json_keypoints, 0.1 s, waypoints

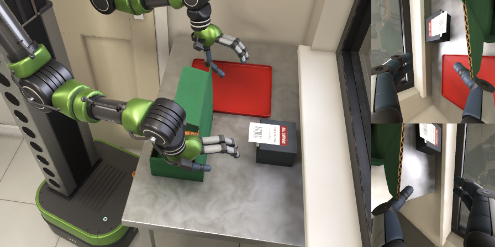R 672 -156 207, 58 53 -62, 57 28 77, 81, tips 0 -49 146, 12 48 147, -12 48 147. L 564 178 208, 78 -8 -62, -62 -11 -78, 83, tips 0 51 145, 12 -49 147, -12 -49 147. Base. Camera 859 -677 985, -31 57 -76, 89 46 -1
{"right": {"points": [602.5, -219.0, 281.7, 643.9, -170.1, 168.4, 701.0, -141.7, 246.2], "thumb": [0.0, -49.3, 145.6], "index": [11.5, 48.4, 146.9], "middle": [-11.5, 48.4, 147.1]}, "left": {"points": [470.0, 187.8, 281.6, 531.9, 172.5, 167.6, 596.1, 183.5, 247.7], "thumb": [0.0, 51.0, 145.4], "index": [11.5, -49.2, 146.5], "middle": [-11.5, -49.4, 146.7]}, "base": [0.0, 0.0, 0.000]}

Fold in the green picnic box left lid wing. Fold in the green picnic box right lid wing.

{"right": {"points": [561.2, -222.7, 276.6, 602.0, -174.7, 161.7, 661.7, -145.5, 243.2], "thumb": [0.0, -51.6, 145.5], "index": [11.5, 50.8, 146.7], "middle": [-11.5, 50.7, 146.9]}, "left": {"points": [433.4, 167.6, 276.9, 493.8, 151.8, 161.1, 560.9, 163.2, 244.9], "thumb": [0.0, 54.8, 145.4], "index": [11.5, -50.5, 146.4], "middle": [-11.5, -50.6, 146.6]}, "base": [-0.3, -0.4, -0.001]}
